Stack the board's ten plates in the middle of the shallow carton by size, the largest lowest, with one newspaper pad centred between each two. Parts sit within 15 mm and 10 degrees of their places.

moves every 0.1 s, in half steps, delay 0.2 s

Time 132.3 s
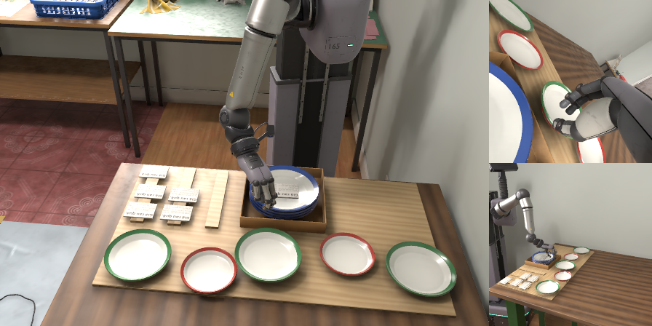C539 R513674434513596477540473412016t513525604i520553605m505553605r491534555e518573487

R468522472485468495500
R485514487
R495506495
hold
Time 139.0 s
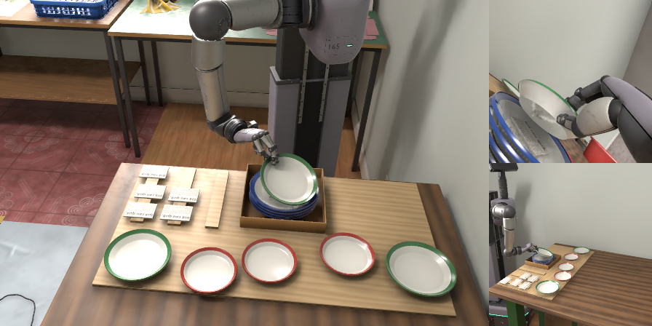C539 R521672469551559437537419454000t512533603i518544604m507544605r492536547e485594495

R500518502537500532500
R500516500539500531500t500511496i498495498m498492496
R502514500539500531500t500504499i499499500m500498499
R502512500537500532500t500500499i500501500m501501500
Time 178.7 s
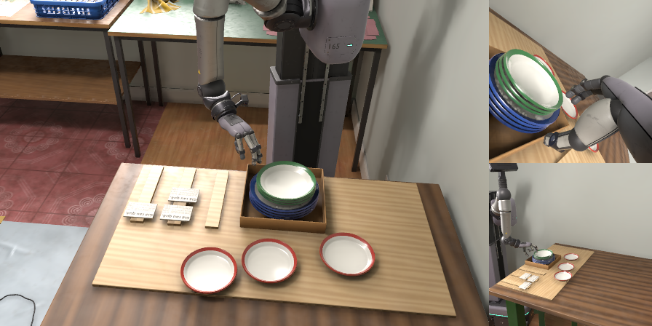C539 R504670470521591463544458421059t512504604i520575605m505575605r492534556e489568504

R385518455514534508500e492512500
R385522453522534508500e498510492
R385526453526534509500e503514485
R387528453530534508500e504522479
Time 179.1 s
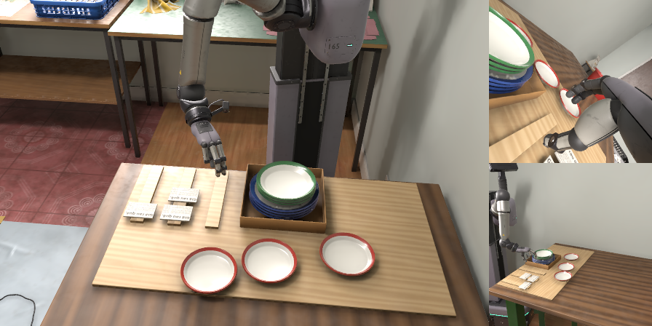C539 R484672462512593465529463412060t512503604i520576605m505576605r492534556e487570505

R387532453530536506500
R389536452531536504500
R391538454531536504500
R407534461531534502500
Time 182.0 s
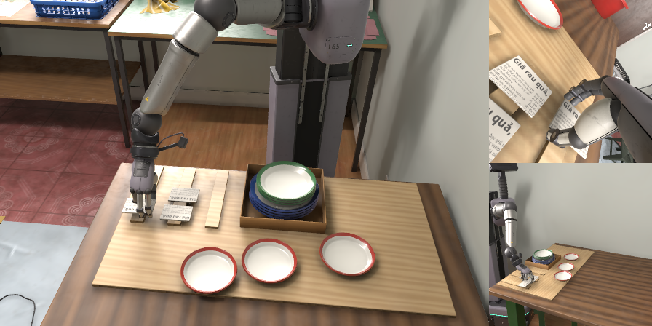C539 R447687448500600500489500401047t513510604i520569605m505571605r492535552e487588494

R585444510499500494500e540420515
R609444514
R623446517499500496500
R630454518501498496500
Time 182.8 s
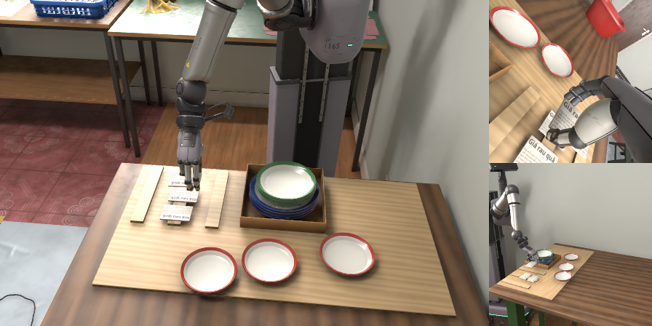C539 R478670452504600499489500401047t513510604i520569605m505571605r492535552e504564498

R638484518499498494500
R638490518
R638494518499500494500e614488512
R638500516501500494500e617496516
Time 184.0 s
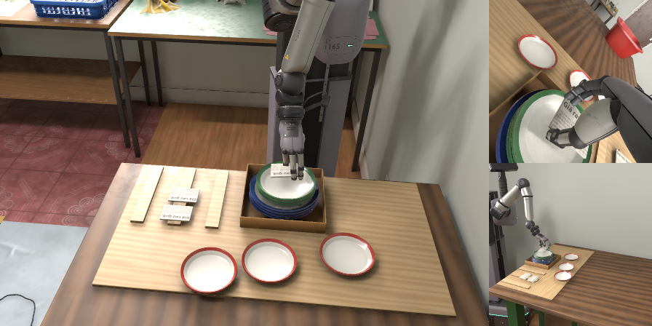C539 R535668459511599498489500401047t513510604i520569605m505571605r492535552e549557503

hold
hold
hold
R498502498
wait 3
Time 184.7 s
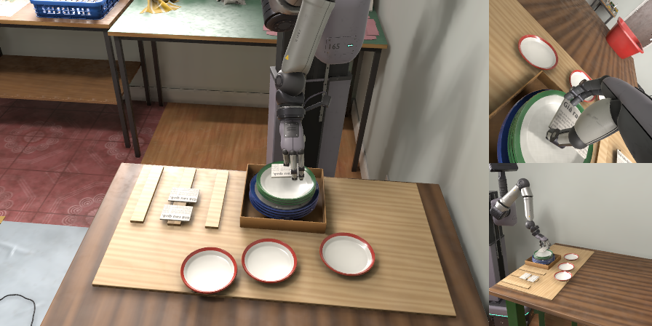C539 R535668459512599498489500401047t513510604i520569605m505571605r492535552e549557502

hold
R500526502e492516479
R500548502e487534462
R500558502e489544455
R502550500t500503500i500498500e497540464
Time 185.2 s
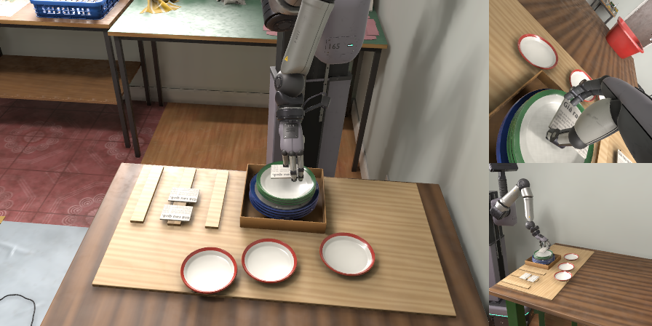C539 R535670459512599498489500401047t513510604i520569605m505571605r492535552e548558502

R502532502t500501500i500499500e502528479
R502518502t500499500i500501500m500501500e504516489
Rt500498500i500502500m500503500e503508495
Rt500497500i500503500
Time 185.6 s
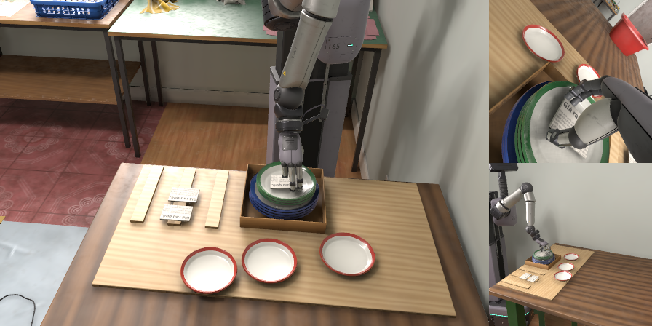C539 R535678459512599498489500401048t513510604i520570605m505571605r492535552e547564495

Rt500498500
Rt500498500m500499500r500500501
Rm500499500r500499503
hold
R500494500
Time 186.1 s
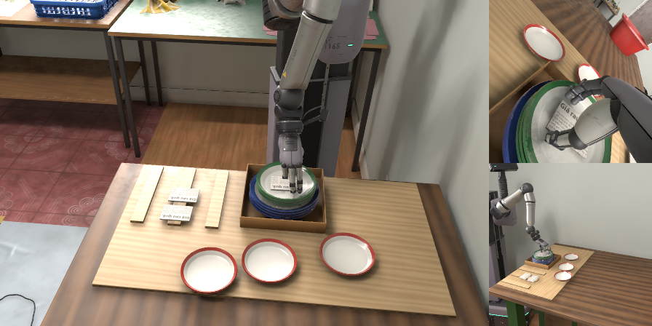C539 R535678459512599498489500401053t512507604i520572605m505573605r492535552e547565495

R500476500r500500501
R500470500r500500501
R500476502e460470516
Re442478503
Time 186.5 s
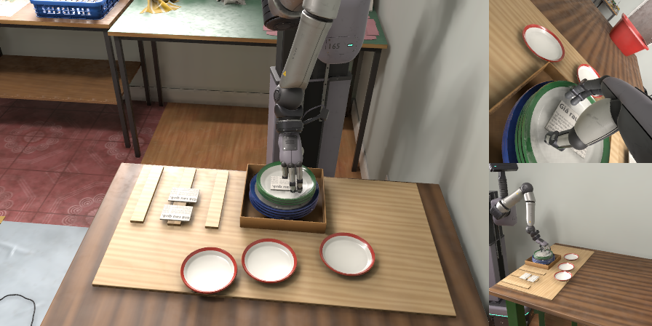C539 R535677458512599498489500401054t512506604i520573605m505572605r492534555e547564496

Rt500502500i500497500m500498500e430484497
R509490492493500503500t500511500i500489500m500490500
R521476480479500508500t500512500i500487500m500488500
R542470455468500514500t500512500i500488500m500488500e567504518
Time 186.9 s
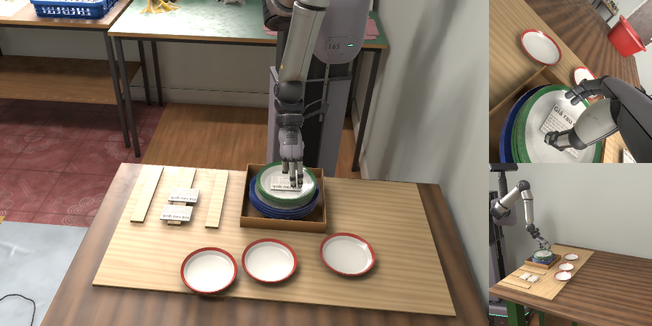C539 R535674459512599498489500401053t512507604i520572605m505572605r492534555e540559497

R564480431463502517500t500510500i500490500m500489500e573518506
R579500411463498517500t500508500i500496500m500495500e559540487
R583522404462494515500t500503500i500496500m500496500e538562462
R582546407470490512500i500499500m500499500e512576447
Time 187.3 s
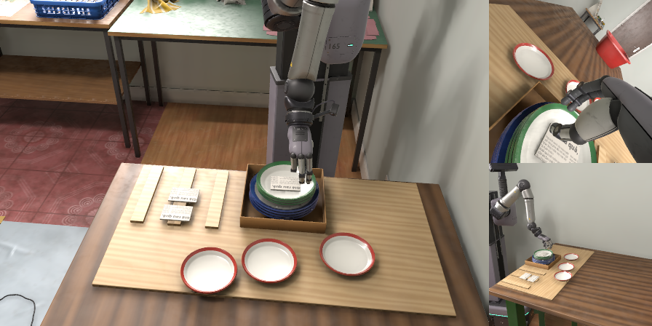C539 R540669452505599484489484402025t512520605i520557605m505558605r492534555e546559499

R575564412481488508500t500502499i499498499m500498499r500500499e497586442
R559570427493486503500t500500499i499500500m500499500r500500501e481582445
R542566445498486500500t500503500i500499500m500499500r500500499e477572454
R524548467500488498500t500502500i500499500m500499500r500500498
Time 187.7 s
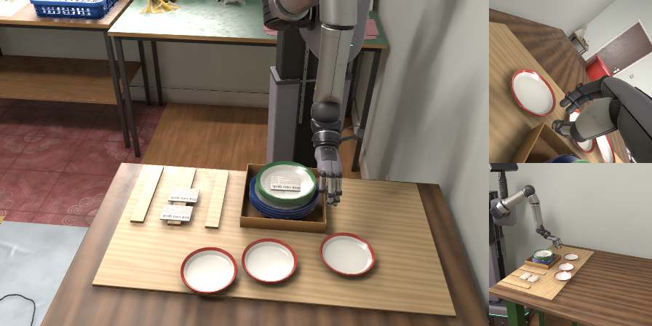C539 R553675436499594467495467406018t513524604i520554605m505554605r492534555e551571492

R511528486
Rt500499500i500500501m500500501r500500501
hold
hold
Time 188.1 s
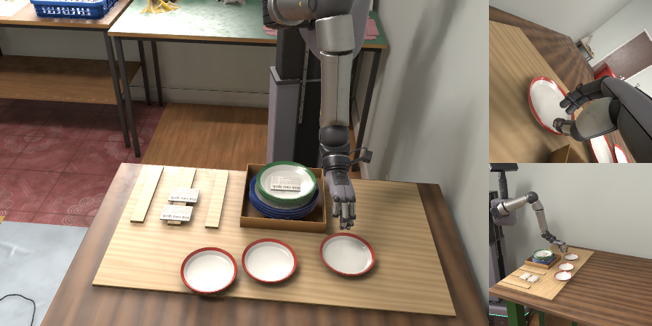C539 R559683428501594466502466406014t513526604i520553605m505553605r492534553e548580486

Rm500500499
R500508500i500500499m500500499
R500528500
R500544500
R500548498
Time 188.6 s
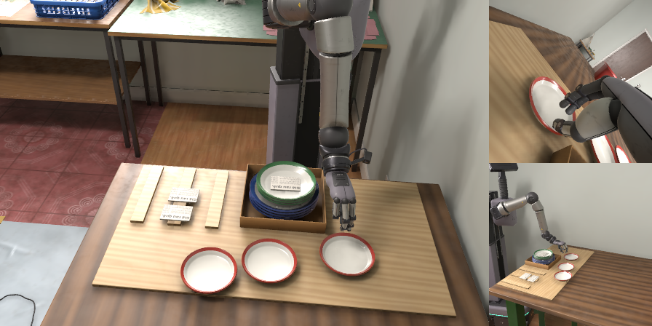C539 R559684428501594466502466406016t513525604i520553606m505553605r492534555e547581486

R499540496
R500528492
R500516490t500504500i500496500m500496500
R502508487
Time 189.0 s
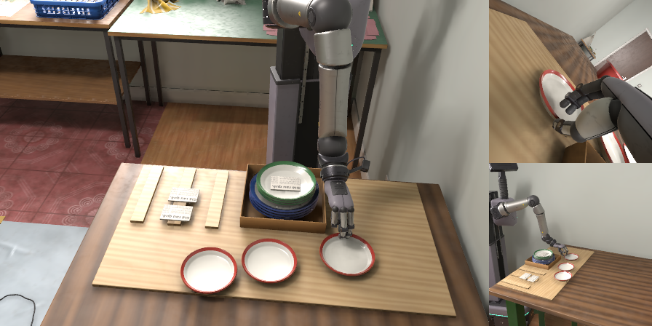C539 R559690428501594466502466406016t513525604i520554605m505554605r492534555e548587484

R500506490i500496500m500496500
R500504492t500498500i500496500m500495500
Ri500496500
Ri500496500m500495500
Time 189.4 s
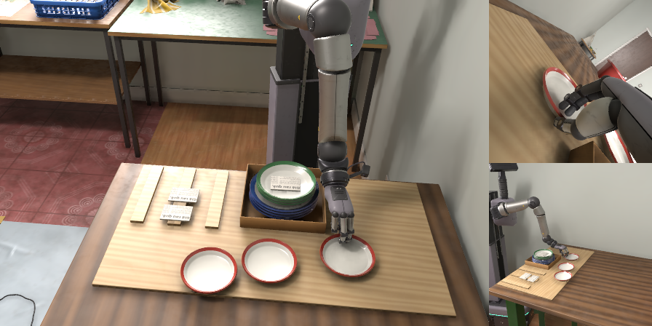C539 R559692426501594466502466406009t513528604i520550605m505550605r492534555e547589483

Ri500495500m500495500
Ri500495500
Rt500501500i500500499m500500499
Rt501509498i499498498m499497497r500500498
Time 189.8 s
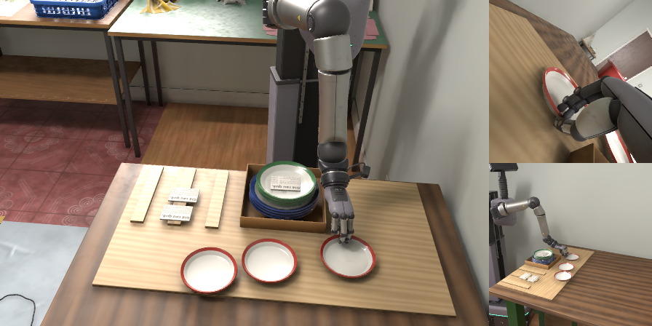C539 R559692425501594466502466406005t513527604i520545605m505544605r492534555e547589483

Rt501515495i498495497m499494496
Rt501516494i498494497m499493496r500500497
Rt501514495i498493497
Rt501509497i499496498m500495498r500500498
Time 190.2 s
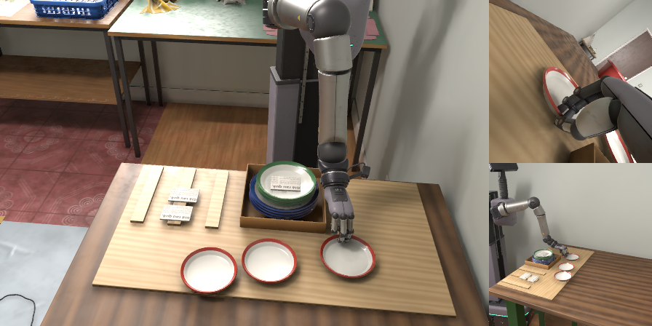C539 R559692425501594466502466406001t513529603i520544604m505543604r492534554e547589483

R500502500498500500500i500496499r500500498
R500496502488500500500t501509497r500500498
R500490502472500501500m500496498r500500498
R500482502459500500500
R502474502453500499500t500510497m499495498r500501498
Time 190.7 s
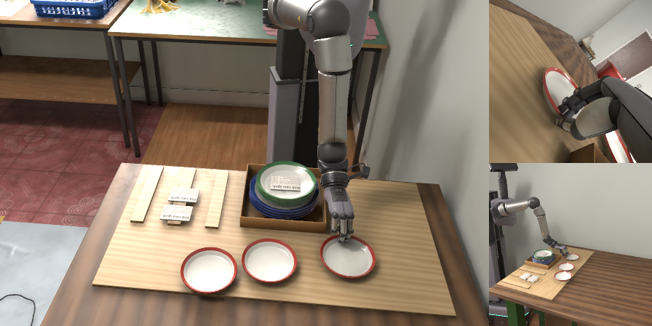C539 R559692425501593464502464407001t513530603i520543604m505543604r492534551e547590483

R502466498451500499500
R501460494451500499500
R500452498457500498500i498494498m500494497r500501499
R499446504467500498500t501511496i498493497m500492496r500501499e498494500
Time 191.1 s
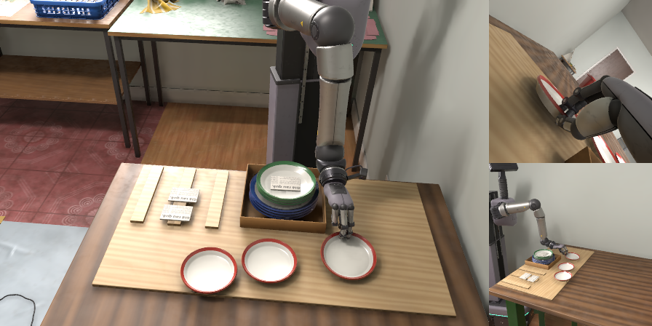C539 R559687425501582443502443418000t513531603i520543605m505543605r492535548e550594483

R490444520479492498500t501512496i498492497m499491495e479476498
R474448536490480500500t501513495i498491496m498490494r500501499e463460497
R452448556496468499500e459454500
R431446576498464500500
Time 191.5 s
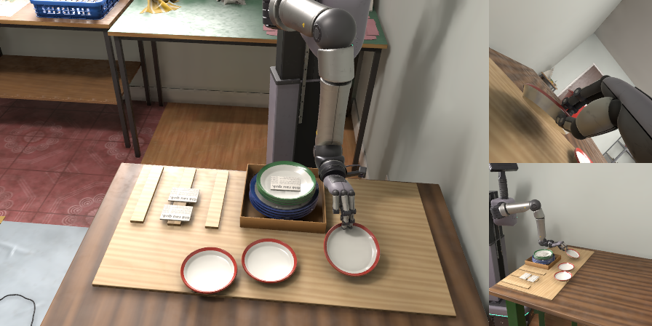C539 R558678425502568427502427432000t513532603i520543605m506544606r492536547e550594483

R418446593500462500500
R410448601500462500500
R406456606500462498500
R404462606500462498500
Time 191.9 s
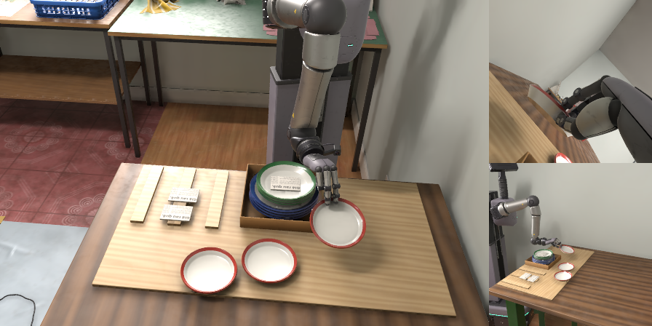C539 R549669436516567427515426435000t512531603i520543605m501542605r492536547e544585483

R405472608500462498500e430516487
R405480608500462500500e386512489
R413492596500464500500e361506498
R428500579500464500500e371506507
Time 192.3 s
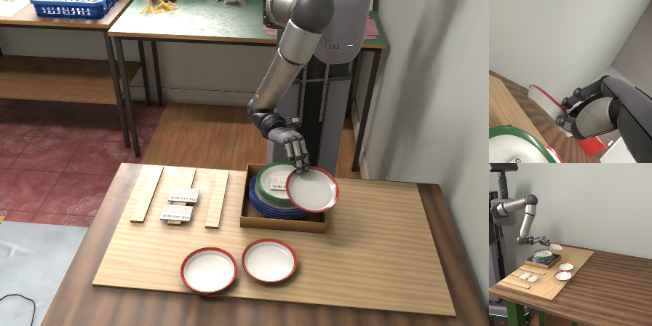C539 R534662453532567433529426440000t512531603i520543605m501542605r492536547e537584482

R451506554500470500500e410508509
hold
Rt500513495i498491496m503490494
hold
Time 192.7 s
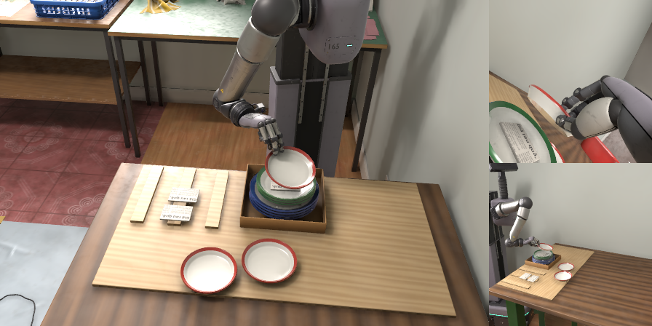C539 R522661467544567440540425447000t512531603i520543605m501542605r492536547e517585482

hold
R502512502e488506500
R504524501e478514500
R504536501e462520503
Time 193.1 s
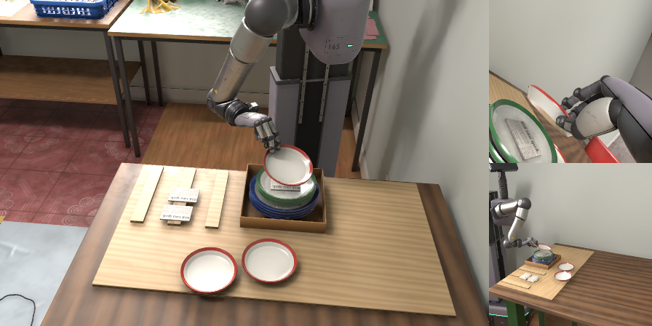C539 R521661469546567442542426448000t512531603i520543605m501542605r492536547e514585483

R502542500502500500500e456520506
R500542502512500508500e463502511
R500538502522500518500e484480511
R500530502529500525500e504458511
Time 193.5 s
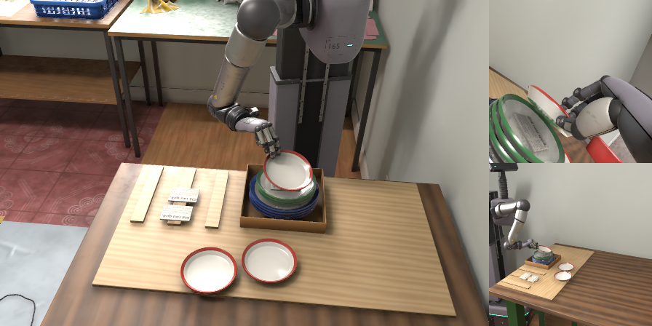C539 R521666469546567442542426448000t512531603i520543605m501542605r492536547e509588483

R502522502534500528500e528450509
R500518500536500530500e548448507
R502516500536500530500t500512496i498494497
R502514498536500530500t500504499i499498499m501498499
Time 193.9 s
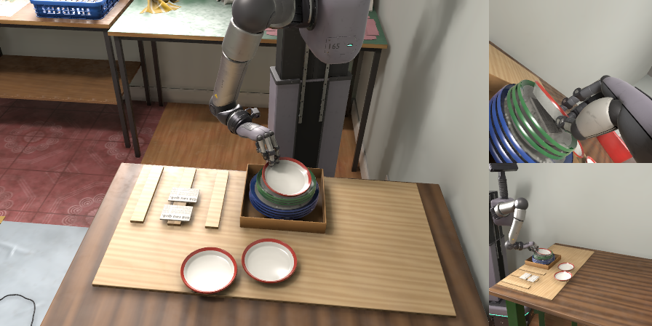C539 R521672469538579452550439438000t512530603i520542605m502541604r492536547e508583485

R504510497534500528500t500500499i500502500m500501500
R502506498524500520500t500499499i501503500m499503500
Rt500499499i501504500m499504500
Rt500498500i501505501m498505501
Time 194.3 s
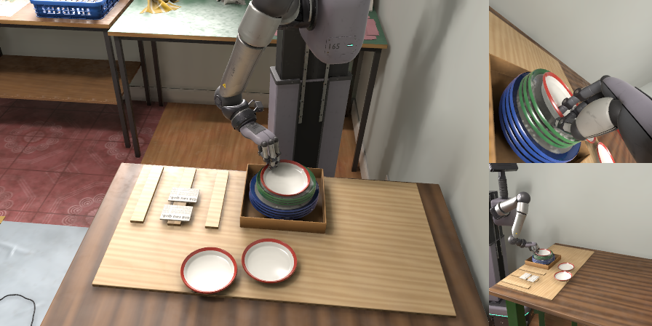C539 R521675469524593471558462428001t512527604i519542604m502541604r492536547e520576486

Rt500496501i500509501m500508501r500499504
Rt501495501m502508501r500497505
Rt501494501r500498505
Rm503503500r500499504
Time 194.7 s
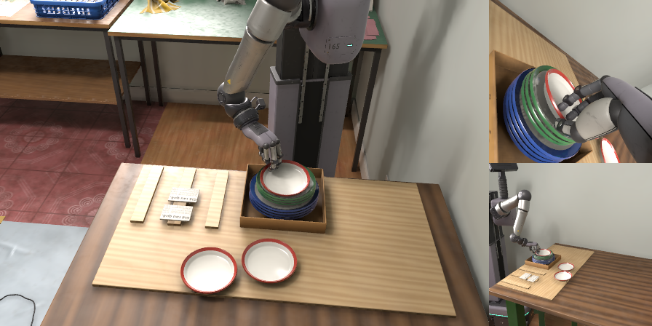C539 R521675469520595476560469426009t512526603i520548605m500547605r492536547e523574486

Rt501495501r500500504
Rt500495501m502501500
R498500502
R494494503t500496501
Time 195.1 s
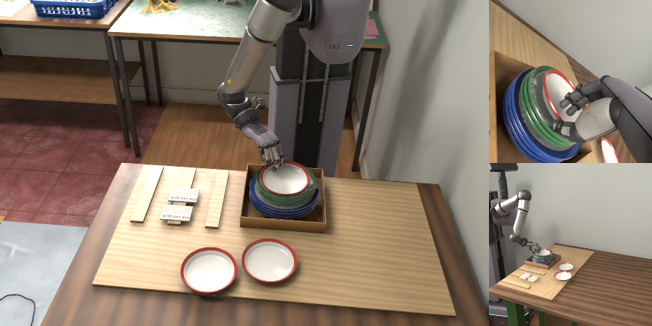C539 R521675469520595476560469426017t513523604i520553605m504553605r492534554e523573486

R493490505
R492490510
R492482510
R494470509t500499500
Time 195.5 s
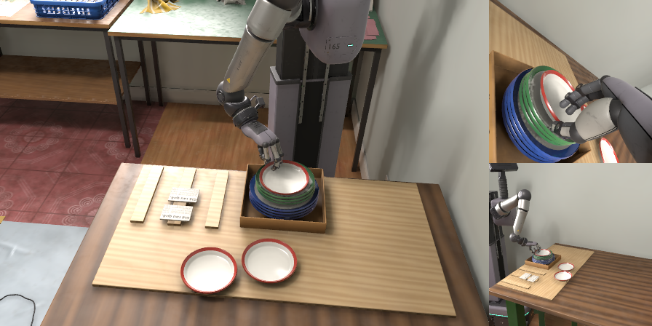C539 R520674470520595476560469426020t513521605i520553605m505553605r492534555e523573487

R485464499502508502500t500493499i500510500m500510500
R471468485507522505500t500485499i500519500m500518500
R441482469512534508500t500484500i500521500m500520500
R410494458514542510500t500490500
